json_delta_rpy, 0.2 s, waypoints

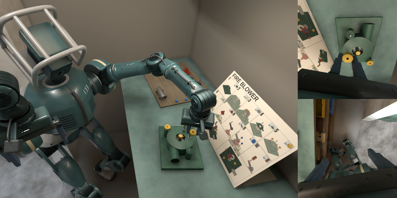R 277 -221 303, -1 0 -100, -35 -94 0, 110. L 571 193 152, -7 18 -98, -94 -34 0, 27. Base. Camera 670 -288 733, -41 62 -67, 83 55 1

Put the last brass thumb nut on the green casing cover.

{"right": {"position": {"x": 0.0, "y": -0.1, "z": -0.1}}, "left": {"position": {"x": 10.7, "y": -28.2, "z": -23.9}, "rotation": {"roll": 0.0, "pitch": -0.1, "yaw": 1.4}, "grip": 0.00}}
